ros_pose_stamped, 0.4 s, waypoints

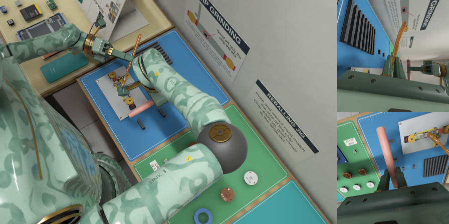R 387 39 142, 7 0 -100, 0 100 0, 19. L 405 235 93, 64 -75 -16, -20 -36 91, 9. Base. Camera 189 -283 990, 23 29 -93, 84 -55 3
right_pose: {position: {x: 0.3874, y: 0.0394, z: 0.1419}, orientation: {x: 0.002, y: 0.999, z: 0.002, w: 0.035}}
right_gripper: {position: 0.0187}
left_pose: {position: {x: 0.4047, y: 0.2354, z: 0.0932}, orientation: {x: 0.752, y: 0.119, z: 0.338, w: 0.553}}
left_gripper: {position: 0.0086}
base: {forward: 0.0000, left: 0.0000, turn_left: 0.000}

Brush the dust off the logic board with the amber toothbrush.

right_pose: {position: {x: 0.3866, y: 0.0400, z: 0.1417}, orientation: {x: 0.005, y: 0.999, z: 0.002, w: 0.033}}
right_gripper: {position: 0.0002}
left_pose: {position: {x: 0.4050, y: 0.2355, z: 0.0788}, orientation: {x: 0.753, y: 0.118, z: 0.339, w: 0.551}}
left_gripper: {position: 0.0000}
base: {forward: -0.0001, left: 0.0002, turn_left: -0.001}
